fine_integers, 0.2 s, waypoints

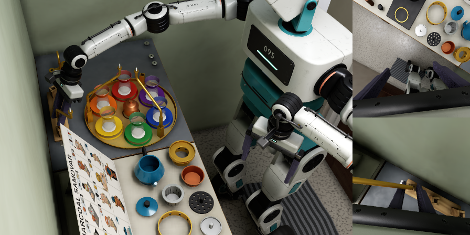R 729 -348 101, 38 5 -92, 11 -99 0, 30. L 300 240 258, 0 0 -100, 43 -90 0, 128. Base. Camera 957 722 1352, -36 -53 -76, -86 51 5
72864,-34755,10110,-30506,-1686,-6116,3042,29995,24048,25846,-30613,-6979,-12,12800,0,0,0

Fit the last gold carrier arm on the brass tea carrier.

72871,-34750,10133,-30548,-1703,-6154,3042,29992,24039,25847,-30615,-6980,-3,12800,3,4,3
